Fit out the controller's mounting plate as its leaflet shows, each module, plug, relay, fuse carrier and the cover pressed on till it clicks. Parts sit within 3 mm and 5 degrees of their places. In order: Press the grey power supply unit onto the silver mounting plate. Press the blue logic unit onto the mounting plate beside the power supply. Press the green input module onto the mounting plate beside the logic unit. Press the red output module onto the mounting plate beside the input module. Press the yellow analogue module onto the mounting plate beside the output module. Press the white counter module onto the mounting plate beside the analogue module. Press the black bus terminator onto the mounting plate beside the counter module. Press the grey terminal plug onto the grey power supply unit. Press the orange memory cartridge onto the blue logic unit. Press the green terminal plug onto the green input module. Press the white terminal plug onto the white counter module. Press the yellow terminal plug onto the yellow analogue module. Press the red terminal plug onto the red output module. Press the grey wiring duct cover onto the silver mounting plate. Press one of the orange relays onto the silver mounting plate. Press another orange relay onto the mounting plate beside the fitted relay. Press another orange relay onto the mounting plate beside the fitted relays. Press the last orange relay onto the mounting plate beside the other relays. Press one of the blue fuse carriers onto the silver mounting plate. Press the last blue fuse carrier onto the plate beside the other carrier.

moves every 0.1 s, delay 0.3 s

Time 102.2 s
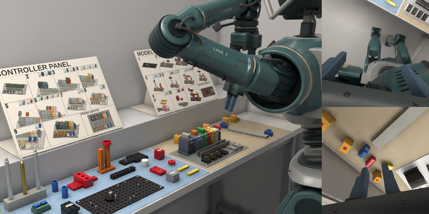C517 R584636695469595493521500402026e668563670 L561565533500600499553500585110e506530487

R526527543504539508500
R518523529503526505500
R509514516502514503500
R503507506502506501500
R501502501
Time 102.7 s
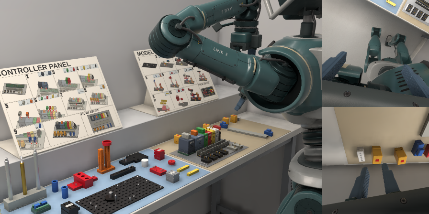C517 R600645721461588527444500417026e675563667 L561565533500600499553500585110e506530487

hold
hold
R500504500500499500500
R500510500
R500516500
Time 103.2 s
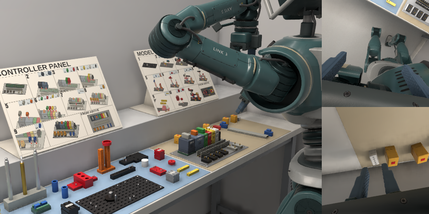C517 R601648724461586532437501422026e674564667 L561565533500600499553500585110e506530487

R500519500
R500518500
R501515499
R500509500
R500504500500499500474
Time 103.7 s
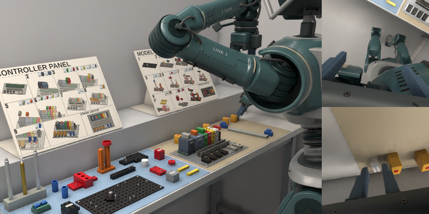C517 R601655724461586532438501422026e671566669 L561565533500600499553500585110e506530487

hold
hold
hold
hold
hold
